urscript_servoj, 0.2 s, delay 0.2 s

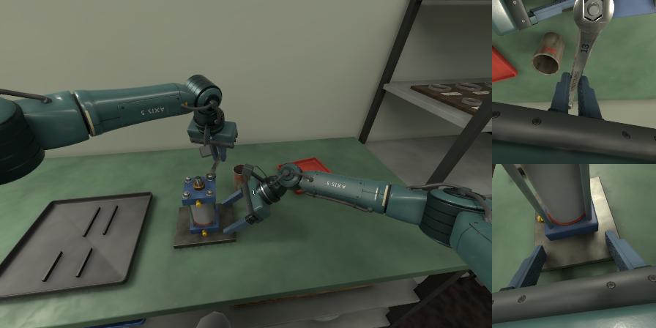R joints 64 34 -84 82 -61 45 -67, 496 -10 29, 0 80 -59, 100 0 0, 85. L joints 99 8 -101 65 -90 70 -143, 604 1 159, 31 -10 -94, 35 94 2, 13. Torso joints 409. Base. Camera 111 -10 501, 79 -10 -60, -13 -99 0
servoj([1.1102, 0.5912, -1.4583, 1.4258, -1.0707, 0.7868, -1.1680]) # right
rq_move(57) # right
servoj([1.7225, 0.1480, -1.7671, 1.1394, -1.5755, 1.2188, -2.4905]) # left
rq_move(226) # left
set_torso([0.409])
set_base([0.000, 0.000, 0.0000])

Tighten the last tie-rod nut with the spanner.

servoj([1.0974, 0.5749, -1.4950, 1.3963, -1.1065, 0.7851, -1.1647]) # right
servoj([1.6981, 0.1313, -1.7267, 1.1150, -1.5323, 1.2013, -2.7035]) # left
rq_move(254) # left
set_torso([0.407])
set_base([0.000, 0.000, -0.0004])
